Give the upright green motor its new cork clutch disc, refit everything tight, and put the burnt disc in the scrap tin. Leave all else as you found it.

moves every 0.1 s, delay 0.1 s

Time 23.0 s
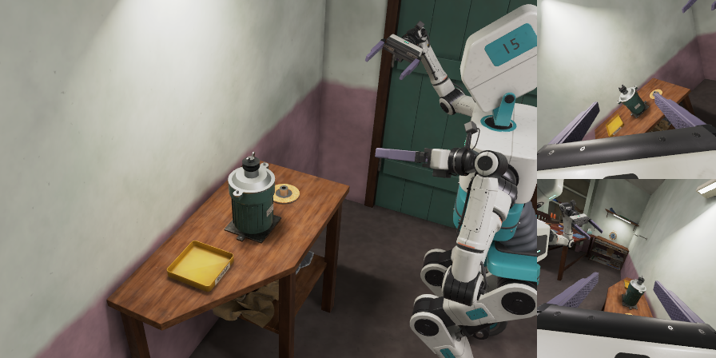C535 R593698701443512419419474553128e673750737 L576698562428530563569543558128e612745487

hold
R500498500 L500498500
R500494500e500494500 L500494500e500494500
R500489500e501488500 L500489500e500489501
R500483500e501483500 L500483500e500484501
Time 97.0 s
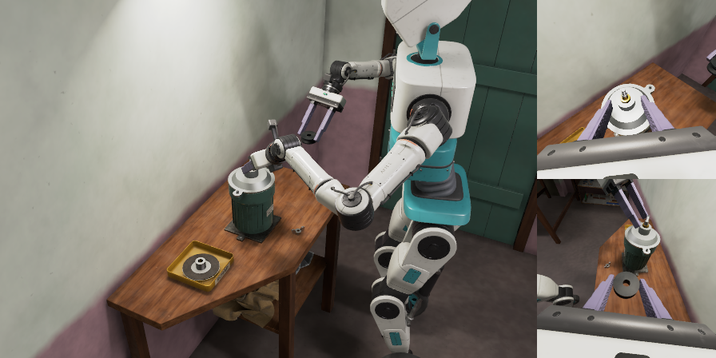C535 R525746664457569443420500560058e611719748 L482747619462569562585501552066e548707514

R466474470500496500500 L538503495490502495500
R463482467500497501500 L540509496489502494500
R462489466499497501500 L538512497489502493500
R462496466499497501500 L535517497488502493500
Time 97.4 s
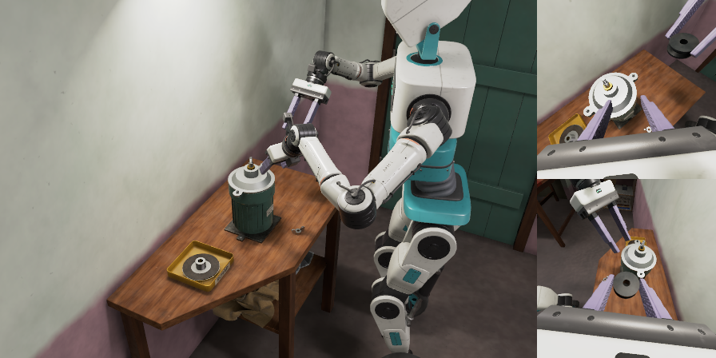C535 R509733649461569440416500555058e582722733 L500747616469581550587502549066e547704513

R460500466500498501500 L529522497488502493500
R460501465500498501500 L523528497488502493500e489504514
R461501466499498501500 L517534497488502493500
R463502468499498501500 L511538497489502493500
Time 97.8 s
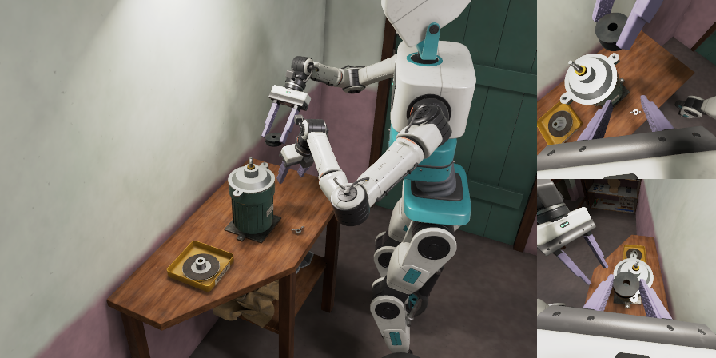C535 R492733633464570438414500551058e566719718 L512758614479591535588502547066e543706519

R466501472 L507540497489502494500
R474500478500499501500 L506540496489502494500
R483500486 L506540497489502494500
R491500494 L505539497489502494500
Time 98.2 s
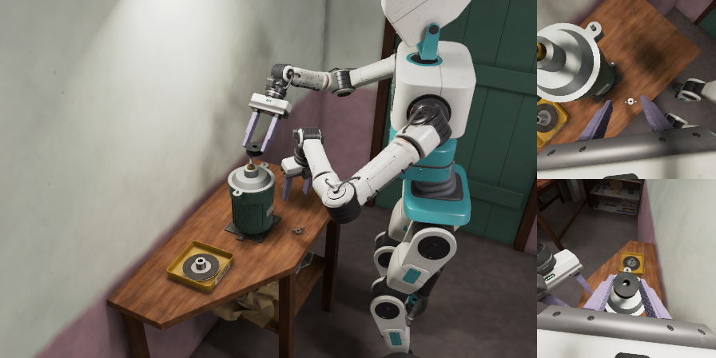C535 R480734623466570437412501548058e558715708 L515774613488597522590501544066e540711525

L505538497489502495500
L505533497491502496500
R500500501 L504527498493501496500
L502520498494501497500
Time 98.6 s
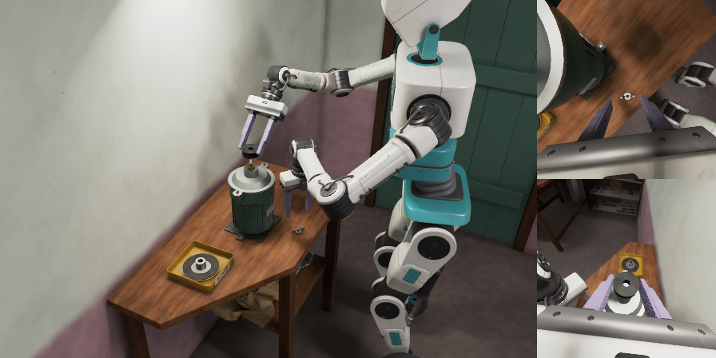C535 R478734621465569437413500548058e557715706 L517791612497600506591500541066e538716535

L502513499496501498500
L501506500
hold
hold
